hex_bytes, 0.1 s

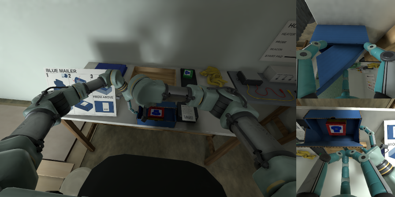R -3 468 402, 5 85 53, -83 -26 50, 0, tips 0 -9 147, 6 3 147, -6 3 147. L -40 591 484, 57 82 -5, -34 30 89, 106, tips 0 60 147, 56 -27 146, -53 -31 147. Base. Head 6 48. Camera 691, 0 75 67, 100 0 0

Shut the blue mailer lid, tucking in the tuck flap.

8447E2810800800800FFF8008008008008008008008008007FB7FD8088008008004658008008007F07F3801800800800800800800800800
